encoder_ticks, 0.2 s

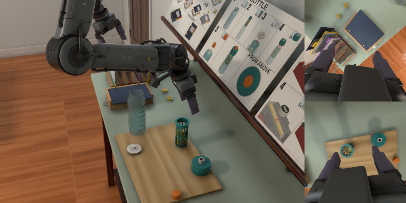R joints -27 24 -14 111 -14 -60 36, 309 -240 233, 32 2 -95, 5 -100 0, 80. L joints -51 40 -35 131 32 -48 -36, 133 205 289, 35 -6 -93, -81 -53 -27, 94. Torso joints 787. Base. Camera -94 -1202 920, 22 81 -55, 96 -27 0
1742,2318,1891,3310,1886,1365,2461,80,1464,2505,1644,3534,2408,1502,1634,94,787,0,0,2048

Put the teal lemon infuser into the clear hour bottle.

1767,2323,1811,3263,1988,1388,2437,80,1463,2506,1645,3534,2408,1501,1634,94,787,0,0,2048
